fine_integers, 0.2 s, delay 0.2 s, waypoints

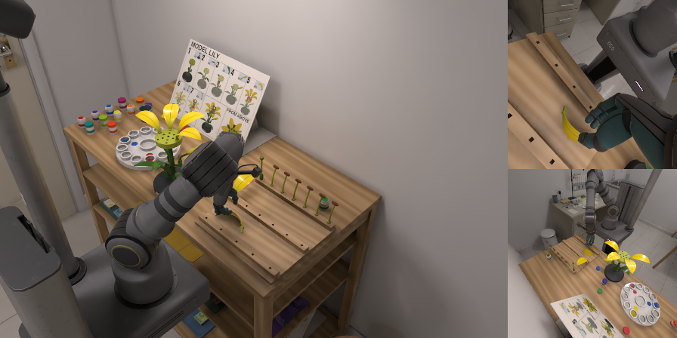R 387 56 88, 47 7 -88, -88 -3 -47, 18, tips 13 24 104, 18 54 105, 3 55 105. Base. Camera -238 -669 1022, 54 55 -64, 71 -70 0
38710,5556,8805,-19669,18758,-4169,1775,1283,2428,10432,1760,5442,10541,350,5485,10538,0,0,0

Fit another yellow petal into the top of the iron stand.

38675,5567,7815,-19730,18689,-4179,1780,1292,2426,10429,1757,5454,10545,352,5481,10541,-12,-48,-3
